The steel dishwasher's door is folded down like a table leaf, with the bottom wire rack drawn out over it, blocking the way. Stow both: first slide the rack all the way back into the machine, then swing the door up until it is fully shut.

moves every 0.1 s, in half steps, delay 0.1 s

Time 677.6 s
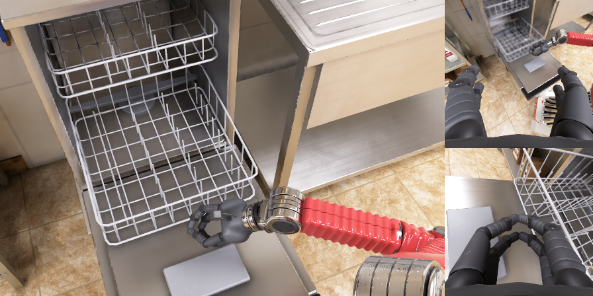C554 R487738367425565514492471595000t518493646i518505646m482506647r482494647e610705338 L447644268510560579599505484126t518574647i518426647m482426647r482574647e427665164

R498498510
R491500525501500503500m500495497r500505497
R486500537
R484500541
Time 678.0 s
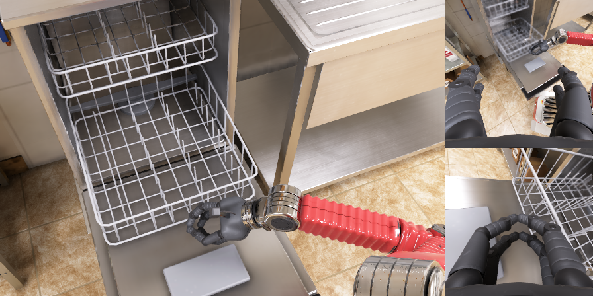C554 R486738369424564514492470595000t518492646i518505646m482506647r482494647e610704339 L447644268510560579599505484126t518574647i518426647m482426647r482574647e427665164

R481498546499498502500
R477498551
R472498567m500496498r500505498
R466498581499500502500
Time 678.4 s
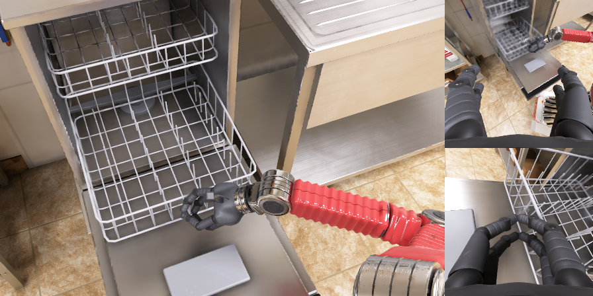C554 R482739379424563513492471595000t518492646i518505646m482506646r482494646e605703347 L447644268510560579599505485126t518574647i518426647m482426647r482574647e427665164

R462496595
R460496598499500502500m500496498r500504498
R460496598
R460496598499500502500t500502499
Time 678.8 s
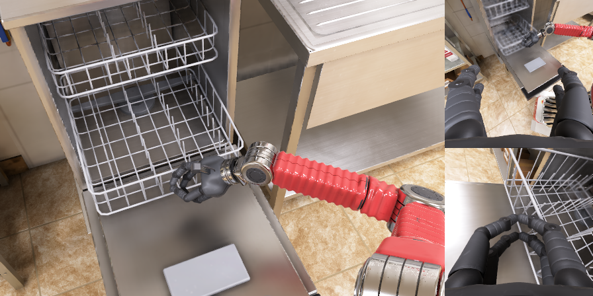C554 R473739398423562513492471595000t518492646i518505646m482506646r482493646e595699359 L447644268510560579599505485126t518574647i518426647m482426647r482574647e427665164

R460496600500502504500m500497498
R460496598
R463496593499500502500
R467496584499500502500
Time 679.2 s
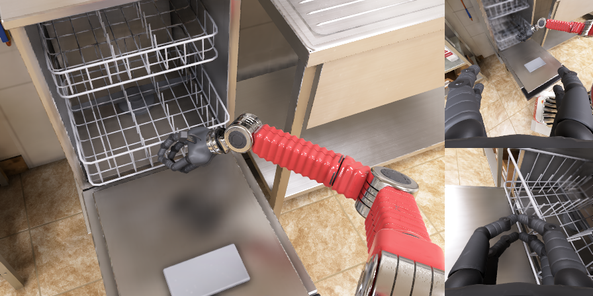C554 R464739419422561513494471596000t518492646i518505646m482506646r482493646e579697367 L447644268509560579599505485126t518574647i518426647m482426647r482574647e427665164

R474496567
R482496551
R486498536
R490498528500500500500
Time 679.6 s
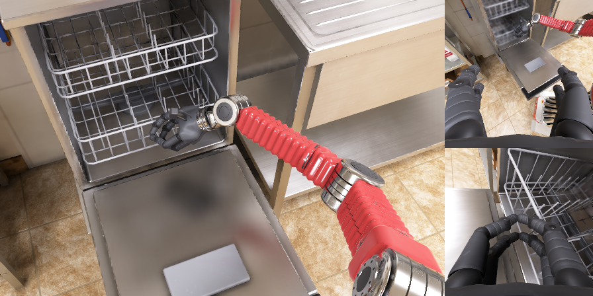C554 R458738434421560512494472596000t518492646i518505646m482506646r482494646e564697370 L447644269510560579599505485126t518574647i518426647m482426647r482574647e427665164

R494498519
Rr500504498 L502498501
Rm500500499
hold
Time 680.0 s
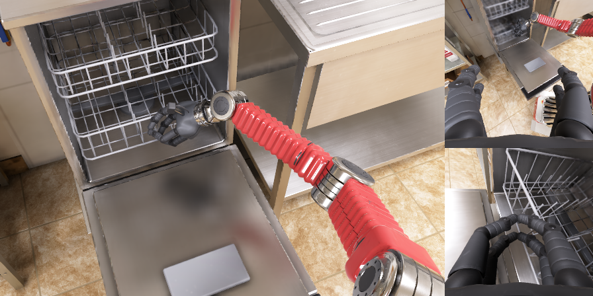C554 R457738437421560513495472596000t518492646i518505646m482503645r482491647e560697370 L447644268510560579599505485126t518574647i518426647m482426647r482574647e427665164

Ri500497499m500501499r500506498
R508498497
R522498481m500502499r500505498
R543498458500496500500m500500499
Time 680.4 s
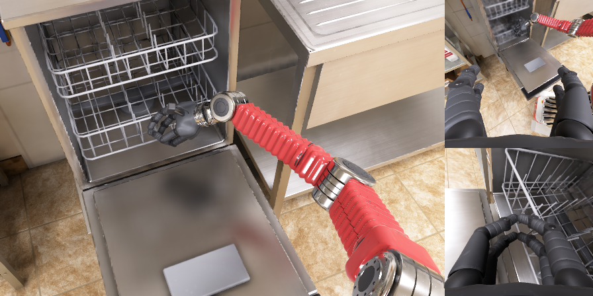C554 R457738437421560514495471596000t518492646i518505646m482504645r482491647e561697370 L447644269510560579599505484126t518574647i518426647m482426647r482574647e427665164

R561496437504496502500e588522469
R573498430509494504500e593538448
R585502428517490506500e599544430
R594500432523488508500e604534424
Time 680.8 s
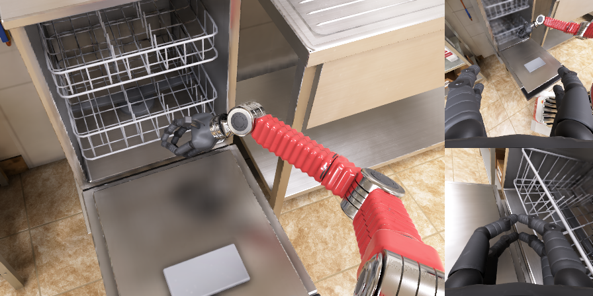C554 R469739426420559514493468594000t518492646i518505646m482506645r482493646e578701364 L447644269510560579599505484126t518574647i518426647m482426647r482574647e427665165

R598500437525486509500 L503496499500500500500
R603498441527486508500r500504498
R608498445529488509500
R608500450526488510500i500496498 L501498498
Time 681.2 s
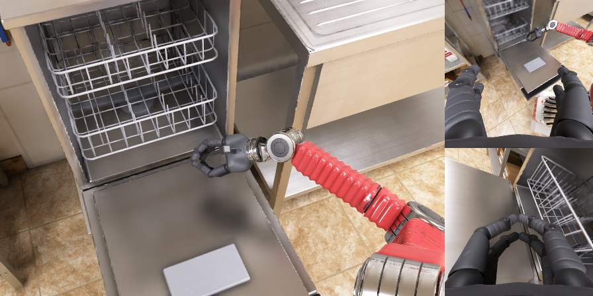C554 R489739413416552517487451586000t518492646i518505646m482506645r482493646e600706348 L447644269510560579599504484126t518574647i518426647m482426647r482574647e427665165

R608502454526488510500
R610502455527488508500m500497499
R607500456527488508500
R607500456527486508500
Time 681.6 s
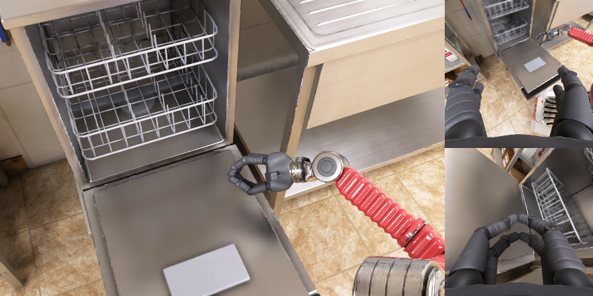C554 R512739403412543519484434574000t518492646i518505646m482506645r482493646e614708327 L447644269510560579599504484126t518574647i518426647m482426647r482574647e427665165

R609502457529486509500
R602504458526488510500
R593510463523490508500
R576526466521490507500
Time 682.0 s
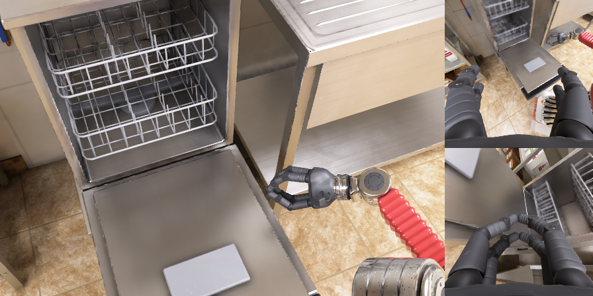C554 R537740393407533518482419555000t518492646i518505646m482506645r482493646e618710304 L447644269510560579599504484126t518574647i518426647m482426647r482574647e427665165

R563554471521488507500
R550580476524488506500
R535598481525488507500
R520610485527488508500
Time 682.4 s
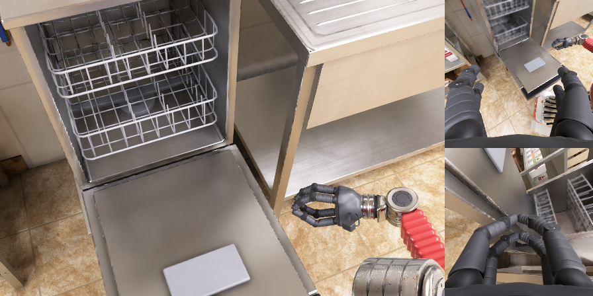C554 R549753387405525515482410540000t518492646i518505646m482506645r482493646e612716300 L447644269510560579599504484126t518574647i518426647m482426647r482574647e427665165

R509614489527488508500
R501608492526488505500
R493594490523490503500
R488586488520490504500
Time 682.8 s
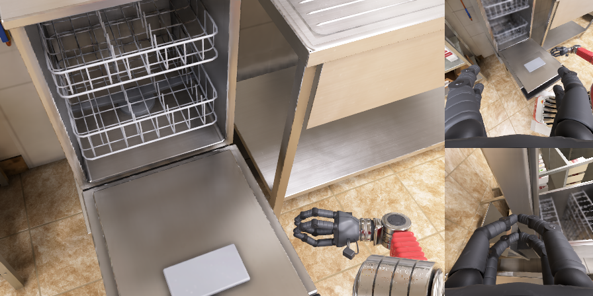C554 R551773385402517512486404522000t518492646i518505646m482506645r482493646e602722307 L447644269510560579599504484126t518574647i518426647m482426647r482574647e427665165

R475582487516492503500
R459576484511496500500
R439558479507498499500
R423534477
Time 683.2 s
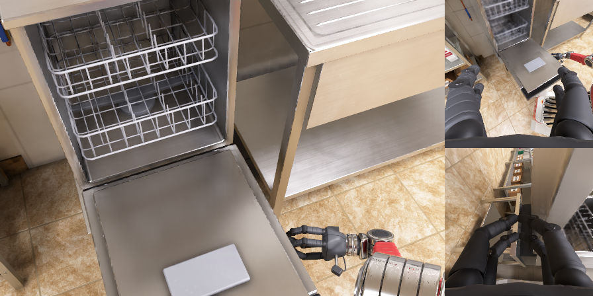C554 R545791382401512508488401510000t518492646i518505646m482506645r482493646e590725321 L447644269510560579599504484126t518574647i518426647m482426647r482574647e427665165

R416510478
R415490480i500497499e486516448
R434474486e498510451
R462466492t500502499e505506459
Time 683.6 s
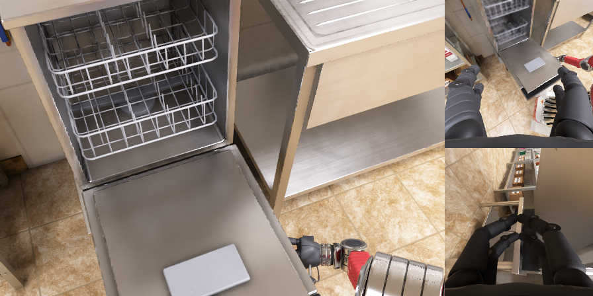C554 R528795377401513508488401508000t518492646i518505646m482506645r482493646e583729314 L447644269510560579599504484126t518574647i518426647m482426647r482574647e427665165

R485458495493500501500
R496448494487502501500
R502426496479504502500
R501402498474506504500
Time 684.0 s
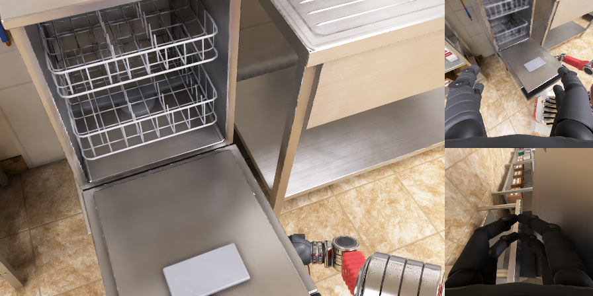C554 R523785376401514508488402515000t518492646i518504646m482504645r482492646e588729303 L447644269510560579599504484126t518574647i518426647m482426647r482574647e427665165

R500386504470508504500
R500382511467510501500m500500499
R496378520467512501500r500505498e554474482
R493378530469512501500r500504498
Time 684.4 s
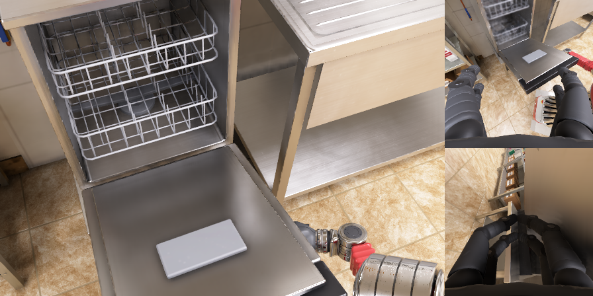C554 R522766376402515510490407536000t518491646i518504646m482504645r482492646e596726296 L447644269510560579599504484126t518574647i518426647m482426647r482574647e427665165

R488378541467512501500
R485382548468514499500
R481386557471516496500t500502499
R477388566471516496500i500500499m500502500
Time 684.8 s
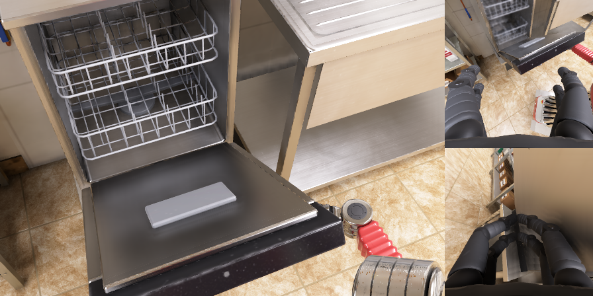C554 R519744383403518515494419559000t518491646i518503646m482503645r482491646e605720298 L447644269510560579599504484126t518574647i518426647m482426647r482574647e427665165

R473394576472516494500
R471400584471516491500
R468406591471516491500
R466414596472516490500
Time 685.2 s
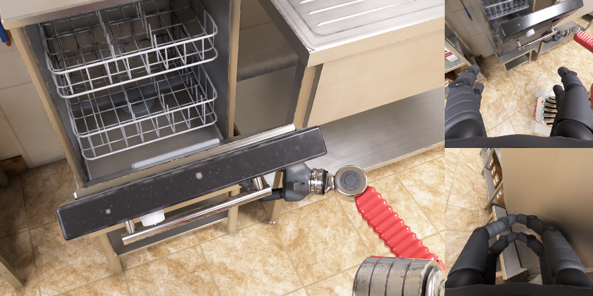C554 R514724396406526521499435576000t518490646i518503646m482503645r482491646e613713315 L447644269510560579599504484126t518574647i518426647m482426647r482574647e427665165

R463424602473516488500e503424640
R462434604475516487500r500504499
R464446600477514488500r500504498
R467458588482512487500t500502498
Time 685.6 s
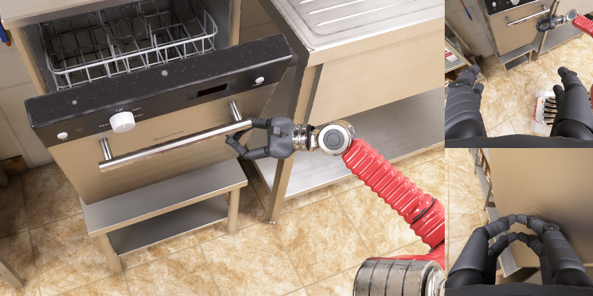C554 R506711415411537526505452588000t518490646i518503646m482503645r482491646e614700340 L447644268510560579599505484126t518574647i518426647m482426647r482574647e427665164

R475468572485508489500
R480476559491506491500m500503500
R485484548492506492500t500503499i500502500
R488486543494506495500
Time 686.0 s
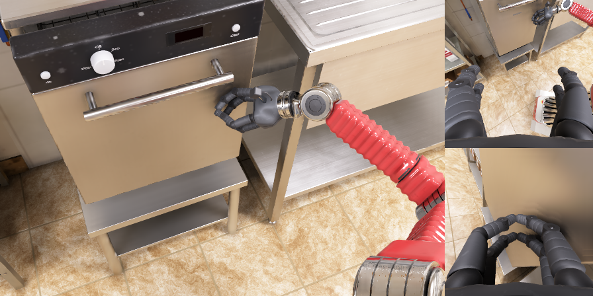C554 R500705428415546526509463593000t518489646i518502645m482502644r482490646e608690356 L447644268510560579599504484126t518574647i518426647m482426647r482574647e427665164

R492490532497504497500
R499496517
Rt500508496i500491495m500494496r500512494
Rt500502499i500499499m500502500r500503499
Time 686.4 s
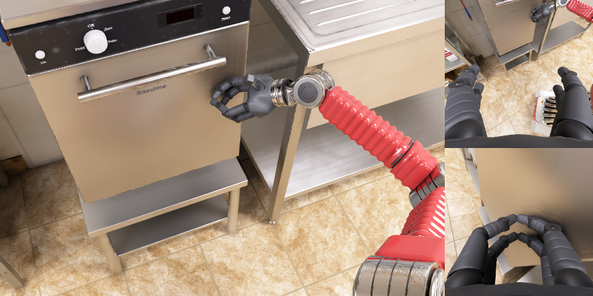C554 R498704433417549527510466593000t518491645i518504645m482504644r482491645e605686361 L447644268510560579599504484126t518574647i518426647m482426647r482574647e427665164

R502498505m500503501
R508498492i500501500
R514498473t500501500m500503501r500503499
R523498443i500499500
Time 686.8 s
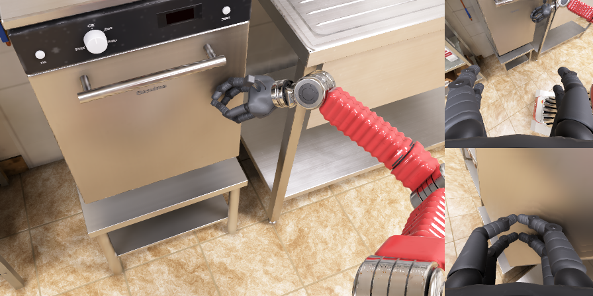C554 R499704431417549527510466593000t518491645i518505645m482507644r482492645e607687359 L447644269510560579599504484126t518574647i518426647m482426647r482574647e427665165

R530496417t500507497i500491496m500492496r500510495
R534498404t500497502i500501501m500502501r500499501
R535500402t500466508i500534509m500535509r500465509e550516428
R531498415t500441504i500562505m500561505r500434504
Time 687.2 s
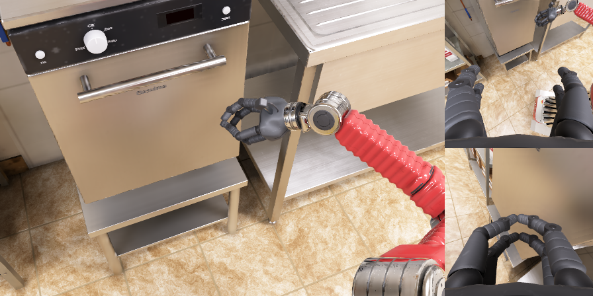C554 R505704414418549528511465593001t518489647i518506646m482508645r482492646e614691349 L447644269510560579599504484126t518574647i518426647m482426647r482574647e427665165

R524498432t500443498i500565498m500564498r500436497
R513498460t500464493i500542493r500460492
Ri500518494m500517495r500485495
Rt500496498r500497499
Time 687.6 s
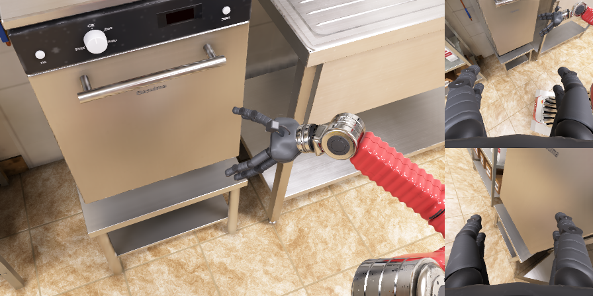C554 R509704402418549528511465593126t518425647i518573648m482575647r482424647e621693337 L447644269510560579599504484126t518574647i518426647m482426647r482574647e427665165

R502498501i500501499r500501500
Rt500502500m500499500
Rr500501500
Ri500499500m500499500
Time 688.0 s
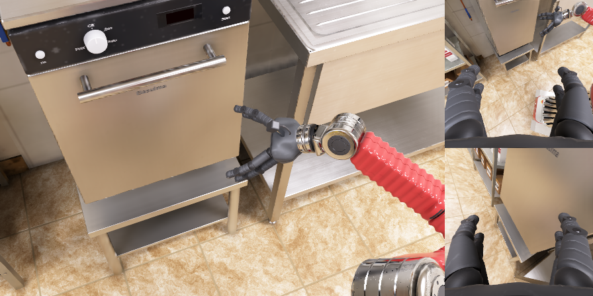C554 R509704402417549527510465593126t518425647i518575647m482576647r482424647e621693337 L447644269510560579599504484126t518574647i518426647m482426647r482574647e427665165

hold
hold
Rm500499500r500501500
hold
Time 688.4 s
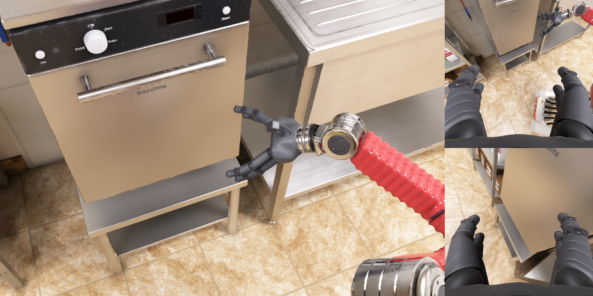C554 R510704402417549527510466593126t518426647i518574647m482575647r482425647e621693337 L447644269510560579599504484126t518574647i518426647m482426647r482574647e427665165

hold
hold
hold
hold
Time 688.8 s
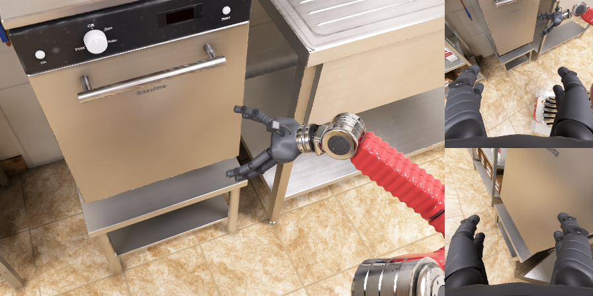C554 R509704402417549527510466593126t518426647i518574647m482574647r482426647e621693337 L447644269510560579599504484126t518574647i518426647m482426647r482574647e427665165

done
